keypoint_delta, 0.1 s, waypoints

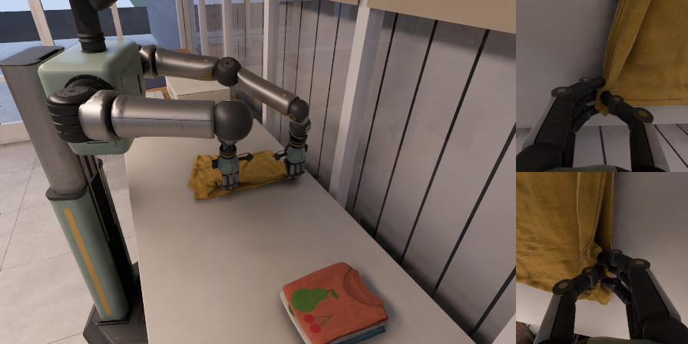R -112 712 992, -7 99 15, 42 17 -89, 0, tips 0 -5 143, 23 1 144, 0 12 148, -23 1 144. L 138 719 1076, -7 99 13, -44 -15 89, 1, tips 0 6 142, 23 -5 144, 0 -12 147, -23 -5 144. Base. Camera 754, 0 55 83, 100 -1 0

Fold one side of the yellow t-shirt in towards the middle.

R502492494499500503503501495t500508497i500500500m500490496r500500500 L501498498502502496498500504t500493497i500501500m500508497r500501500 B500500500
